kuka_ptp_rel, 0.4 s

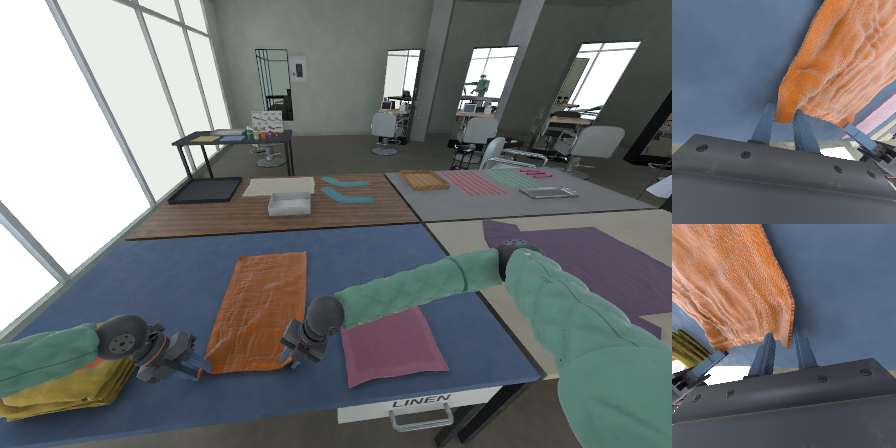R joints 70 35 -101 131 -123 55 -59, 469 79 832, 0 50 -87, -34 -81 -47, 26. L joints 76 82 -108 133 89 -46 63, 468 307 833, -1 -50 -86, 33 -82 47, 26. Torso joints 697. Base. Head -7 33. Camera 149 -7 1476, 83 -10 -55, -12 -99 0

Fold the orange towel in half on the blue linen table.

R: PTP_REL {A1 0.65, A2 1.83, A3 0.44, A4 1.74, A5 0.86, A6 -0.08, A7 -0.41}
R: GRIP(29.5)
L: PTP_REL {A1 0.54, A2 2.32, A3 0.77, A4 1.10, A5 1.20, A6 -1.55, A7 -2.20}
L: GRIP(31.1)
